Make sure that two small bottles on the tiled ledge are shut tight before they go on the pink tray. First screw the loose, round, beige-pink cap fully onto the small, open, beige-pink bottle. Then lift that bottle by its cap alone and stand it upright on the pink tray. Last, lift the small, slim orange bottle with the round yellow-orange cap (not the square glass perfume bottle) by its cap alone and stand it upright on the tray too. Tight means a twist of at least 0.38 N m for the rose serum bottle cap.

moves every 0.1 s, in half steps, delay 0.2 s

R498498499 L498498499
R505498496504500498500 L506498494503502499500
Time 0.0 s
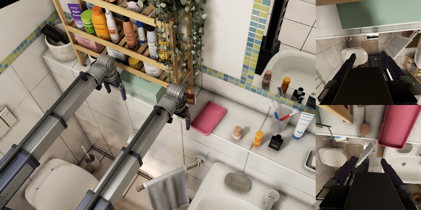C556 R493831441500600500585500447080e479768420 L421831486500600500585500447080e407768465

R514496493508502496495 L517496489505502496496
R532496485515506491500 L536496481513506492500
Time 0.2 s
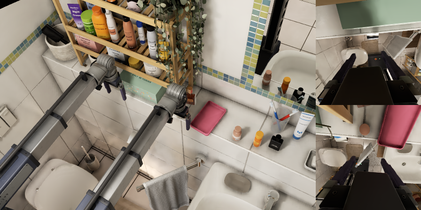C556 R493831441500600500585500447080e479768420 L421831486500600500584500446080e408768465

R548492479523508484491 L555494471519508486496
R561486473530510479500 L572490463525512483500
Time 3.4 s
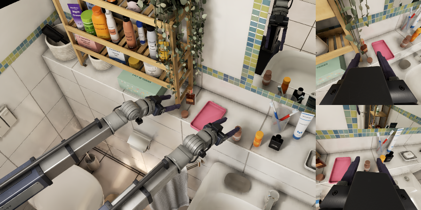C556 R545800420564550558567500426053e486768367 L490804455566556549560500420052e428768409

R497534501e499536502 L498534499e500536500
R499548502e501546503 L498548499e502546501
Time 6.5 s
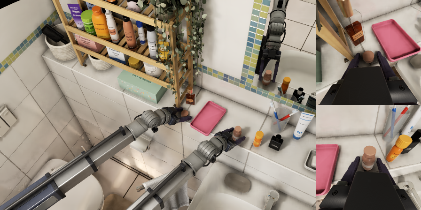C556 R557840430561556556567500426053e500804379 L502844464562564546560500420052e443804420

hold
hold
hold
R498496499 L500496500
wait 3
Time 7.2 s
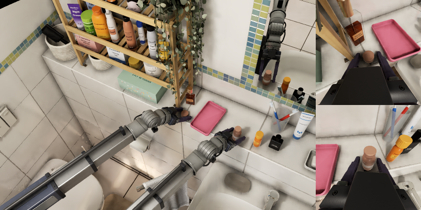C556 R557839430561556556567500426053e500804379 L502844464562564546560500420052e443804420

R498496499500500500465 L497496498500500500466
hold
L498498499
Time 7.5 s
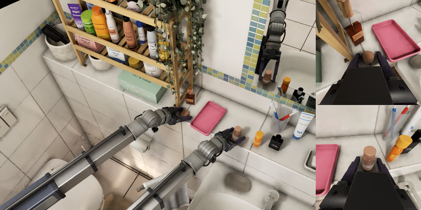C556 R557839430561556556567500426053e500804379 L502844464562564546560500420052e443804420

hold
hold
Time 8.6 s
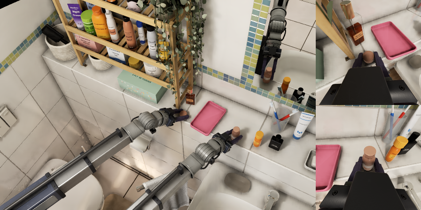C556 R553836427562550560570500428033e495804373 L498841460567558546557500418034e436804416

R411496449494476494500 L453478440502526487500
R405514455486476496500 L469482441498526489500
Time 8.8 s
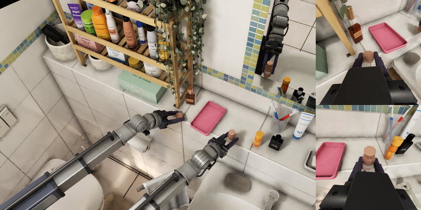C556 R546834422559547565575499433033e490804365 L492838455573554542550499413034e427804413

R401526461478478497500 L481486445494524491500
R400530466475478498500 L486488448491524492500
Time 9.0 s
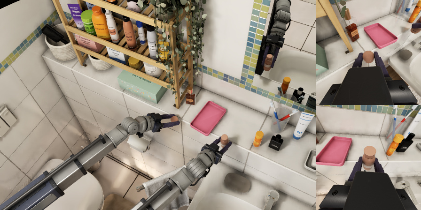C556 R537835417555549568580495440033e484804359 L489836449578552535542497409034e421804411

R399532465475478498500 L487488446491524492500
R400532463475476498500 L487488446491524492500
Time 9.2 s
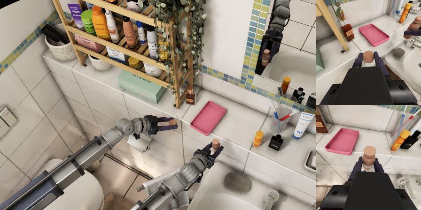C556 R528838414550554568584489447033e477804355 L488836444582550527535493407034e417804411

R402530464475476498500 L490488446490522493500
R399530465476476496500 L490488446490524493500
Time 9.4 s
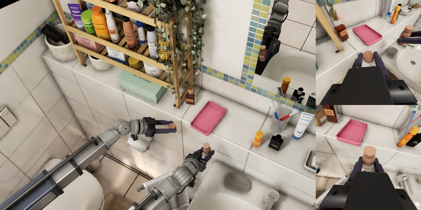C556 R518841410545559567588485454033e471804352 L487834439585549519527490404034e414804410

R400528466476476496500 L487488446490524493500
R403528465476476496500 L487488446490524493500
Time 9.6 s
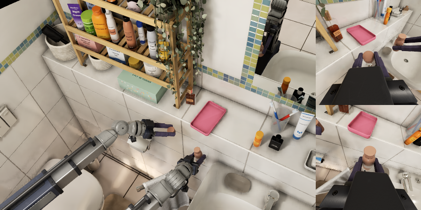C556 R508844407541564565591480463033e464804349 L486834433588547511519486403034e412804410

R414524474478478497500 L487488446489524495500
R431520485484482499500 L487488446489524495500
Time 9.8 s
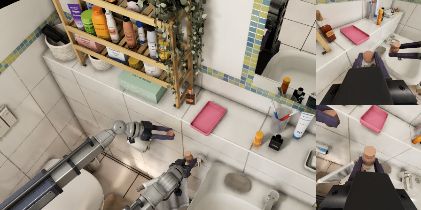C556 R499847403536569563593476472033e458804346 L485833428589545502511482402034e410804410

R461512505490486501500 L487488446488524497500
R487504520496492502500 L489490447489522498500
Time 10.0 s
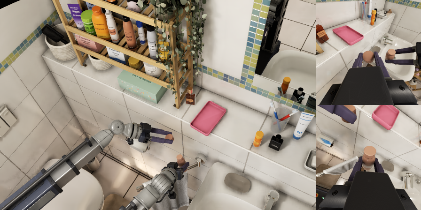C556 R491849402533572561594474480033e453804346 L483832423590544493503479402034e409804410

R505498525 L497492450491520499500
R507496522503500502500 L506494454493518500500
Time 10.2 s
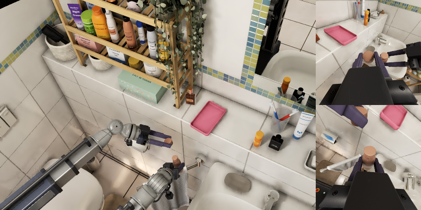C556 R490850403531573561595474484033e453804347 L482831418589543485495475403034e408804410

L521498464497512501500
L532502473
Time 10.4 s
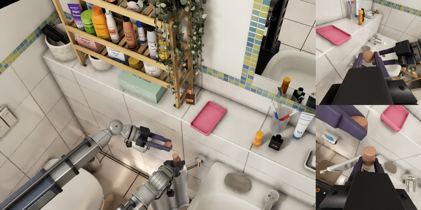C556 R491850406530573562595475483033e455804349 L483830412588542477488472405034e409804410

L531502482503502502500
R500498500 L524502489
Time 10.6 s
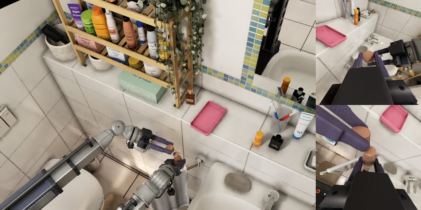C556 R491850406530573562595475483033e455804349 L486831410587542476487472405034e412804408

hold
hold
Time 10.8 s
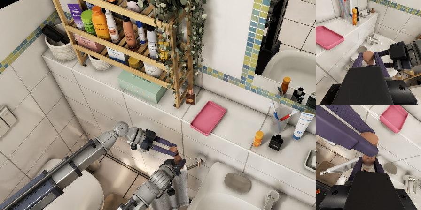C556 R491850406530573562595475483033e455804349 L489831409587543476487473404034e415804408

hold
hold
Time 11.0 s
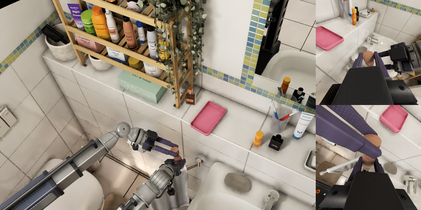C556 R491850406530573562595475483033e455804349 L489831409587543476487473404034e415804407

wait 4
R500496500 L501500498502500501500
R500496500503500502500 L503504495503500502500
R500494500505500503500 L503506492505500503500
R500492500505500503500 L503508492505500503500
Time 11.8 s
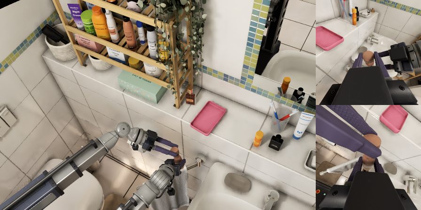C556 R491850406530573562595475483033e455804349 L489831409587544477487474404034e416804407

R498492499505500503500 L502508494505500503500
R498492499505500503500 L503506495505500503500
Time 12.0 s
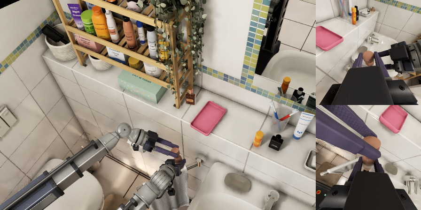C556 R491849406529572563596477483033e456804348 L490832408586545477487475404034e416804406

L502504497
R499496502503498502500 L501502496503500502500
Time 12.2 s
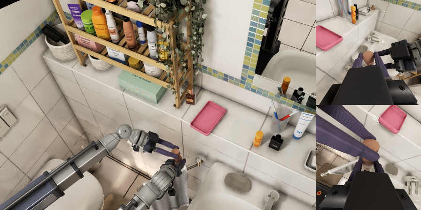C556 R491849406528571565596478482033e456804348 L490833407586546478488477403034e417804405

R497498501502492504500 L501500496504506501500
R497498501501484506500 L501502496508516498500
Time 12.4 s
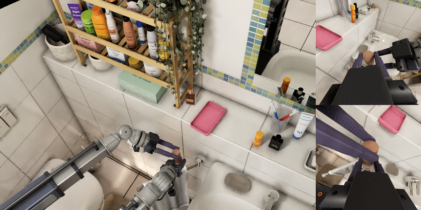C556 R491848406527571565596479482033e457804347 L490834407585547478488478403034e417804405

R494500501501474510500 L501502496511526498500
R494500501502466511500 L502502494514534497500
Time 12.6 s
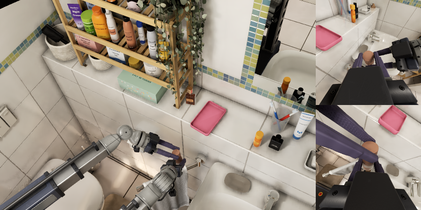C556 R491848406524571567597481485033e459804347 L490834407585547477486479403034e418804406

R494500501501462510500 L500500493512538496500
R496498499501462510500 L499500494512538496500
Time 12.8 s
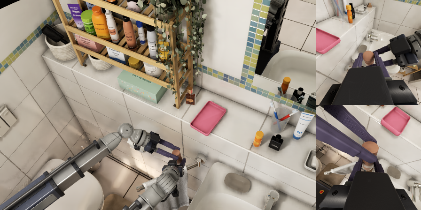C556 R491848406515571569599484494033e464804346 L491834406583548471477483404034e420804409

R494498498499462509500 L499500494509538497500
R494498498499462509500 L498500496509538497500
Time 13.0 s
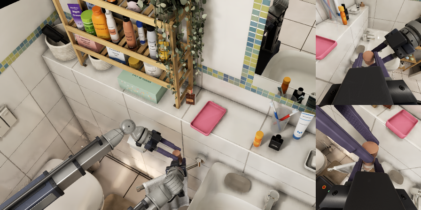C556 R490849406504571570599488507033e470804347 L491834406580548463464487407034e422804414

R494498498497462508500 L498500496508538496500
R496498499498460506500 L498500496507538497500
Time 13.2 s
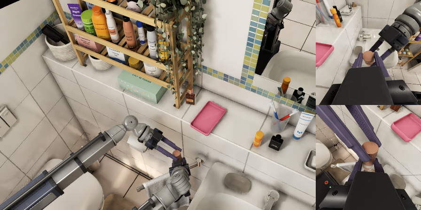C556 R490849406490571569597492523033e476804348 L491834405574548453450492414034e425804418

R496496499498460506500 L498500496507536497500
R495496497498460506500 L498500496505538496500
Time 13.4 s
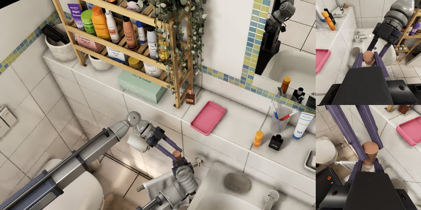C556 R490849406481571568594494532033e482804350 L491834405570548447442494419034e429804423

R494496498497462505500 L495500497505538496500
R495496497497462505500 L495500497505538496500
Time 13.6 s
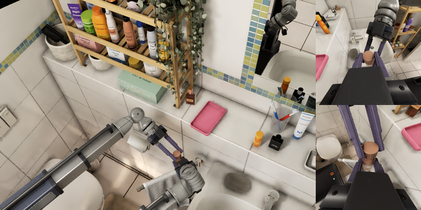C556 R489849406471571564589497545033e489804352 L491834404564548440433497426034e433804426

R497496498497460505500 L495500497505538496500
R497498498497460505500 L495500497505538496500
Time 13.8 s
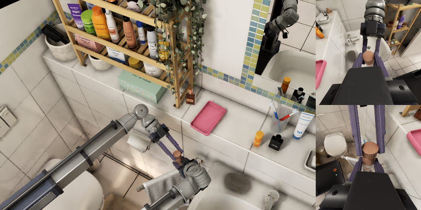C556 R489849406461571558583499556033e494804356 L490834404557548433424500435034e437804430

R497498498497462505500 L494500498503538495500
R495498497495462504500 L494500498503538495500
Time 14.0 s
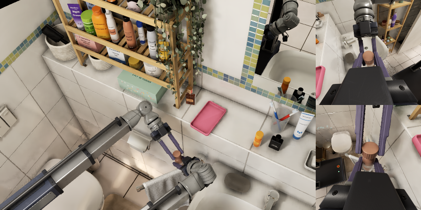C556 R489849406453571551575502566033e499804360 L490834404549548427416503445034e442804434

R496496495495462504500 L494500498503540495500
R498494496495462504500 L494498498503538495500
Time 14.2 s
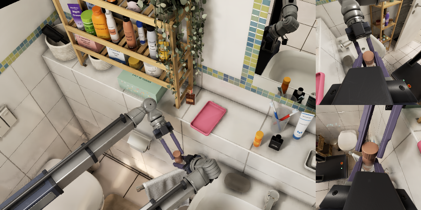C556 R488849405445571544566505575033e503804365 L490834404541548422410506456034e446804437

R498496496496468502500 L494498498502532497500
R497496498497474501500 L494498498502524497500
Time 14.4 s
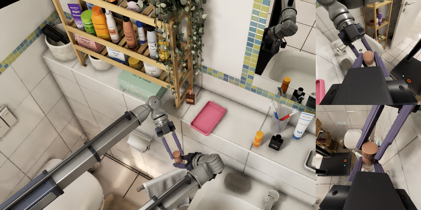C556 R488849405439571534555507583033e507804370 L489834404531548418405509469034e452804439

L494498498501514498500
R498496499
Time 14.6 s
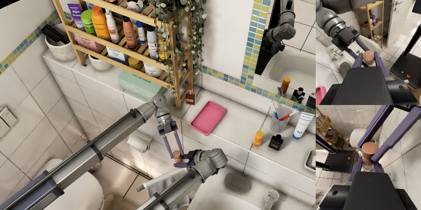C556 R488849405435571526546510588033e509804374 L489834404524548416403511478034e455804441

L497498498501502503500
hold
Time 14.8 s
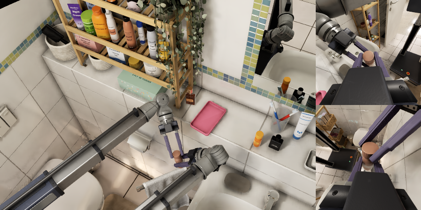C556 R488849405434571523543511590033e510804375 L489834404521548415402512482034e456804441

hold
L498498499501500503512
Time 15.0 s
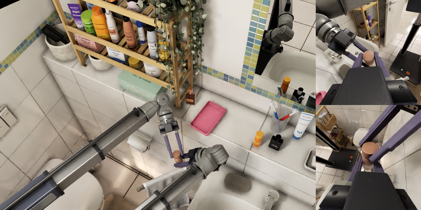C556 R488849405434571523543511590033e510804375 L489834404521548415402512483034e456804441

hold
hold
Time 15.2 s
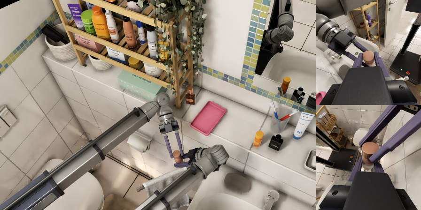C556 R488849405434571523543511590033e510804375 L489834404521548415402512483034e456804441

R498498499501498498500 L497496498
R498496499
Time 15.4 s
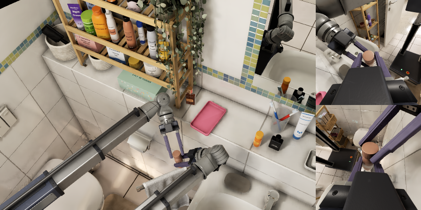C556 R488849405434571524543510590033e510804374 L489835404521548415402512483046e457804441

hold
R498496499500504500500 L498496499499496502500
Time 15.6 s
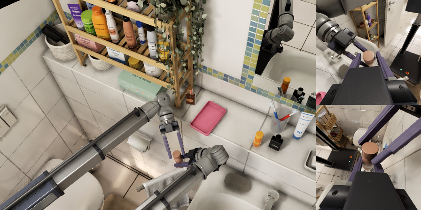C556 R488849405434571523542509590033e510804375 L489835404520548415402511483046e457804441

R498494499503512499500 L498494499498488503500
R499492502507522500500 L499490497496478507500
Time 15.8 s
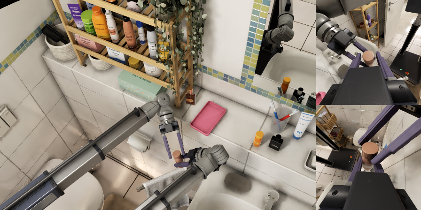C556 R488849405434571524543510590033e510804374 L489834404521548415402511482046e457804441

R499488502510530499500 L502488497493470507500
R499486502512536500500 L503486495493464507500
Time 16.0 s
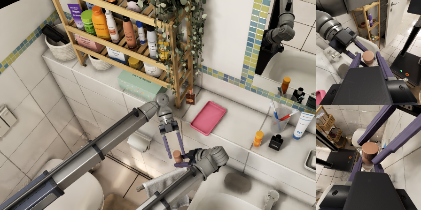C556 R488848405435570530548508587033e509804371 L489834404525547416403508476046e454804440

R499486502512538500500 L502486497491462506500
R499486502510538499500 L502486497492462504500
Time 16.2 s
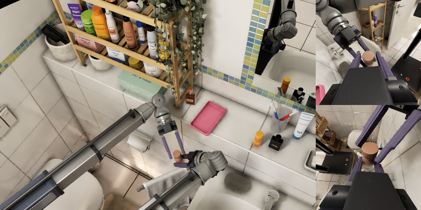C556 R488847405439569540558505581033e506804366 L490833403534546418407505464046e449804438

R501486503510538499500 L503486499492462502500
R501486503509540501500 L503486499493462500500
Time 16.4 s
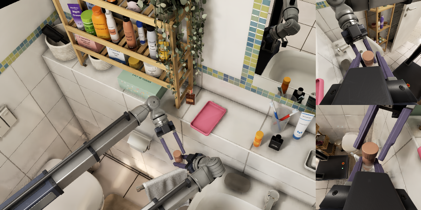C556 R488846406445567550568502573033e502804360 L490832403543544421412502453046e444804436

R502486501507540500500 L503486499493462500500
R500486500507538500500 L503486499494462498500
